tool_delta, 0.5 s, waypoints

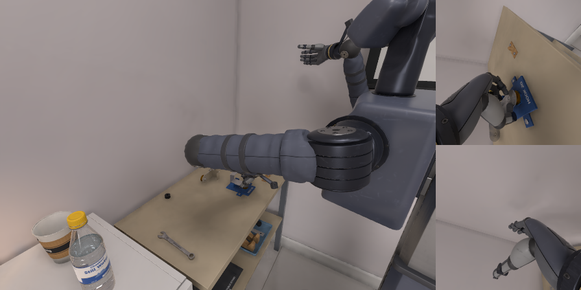R 394 -8 1093, -87 -6 50, 47 26 84, 96, tips 15 -12 123, 21 106 124, 4 106 125, -13 107 122, -28 104 102. L 112 575 864, -47 84 27, -46 3 -89, 11, tips 17 -28 106, 18 -64 108, 6 -44 70, -10 -41 61, -22 -40 55. Base. Camera 603, -1 39 92, 100 1 0

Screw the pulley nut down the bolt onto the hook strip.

R500501500 L501507498444496411499t500499500i500500500m500501504r500501505l500500503 B500500500
